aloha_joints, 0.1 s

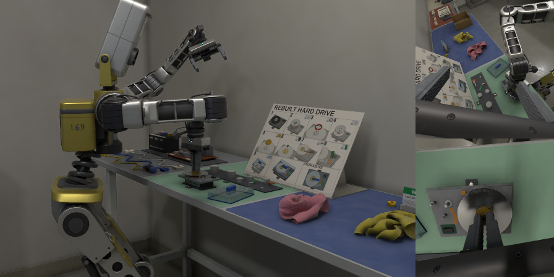R joints 94 11 -99 104 -89 81 -119, 355 26 864, 1 0 -100, -52 86 0, 7. L joints 102 48 -52 77 -50 92 -60, 450 171 1258, 9 -84 -53, -91 15 -39, 110. Torso joints 347. Base. Camera -43 -1687 1259, 25 96 -16, 97 -25 0
[1.784, 0.833, -0.912, 1.348, -0.864, 1.608, -1.047, 1.00, 1.636, 0.191, -1.728, 1.811, -1.548, 1.417, -2.072, 0.06, 0.347, 0.000, 0.000, 0.000]

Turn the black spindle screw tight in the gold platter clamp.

[1.802, 0.821, -0.913, 1.325, -0.865, 1.621, -1.043, 1.00, 1.672, 0.185, -1.745, 1.811, -1.514, 1.401, -1.593, 0.04, 0.340, 0.000, 0.000, 0.000]
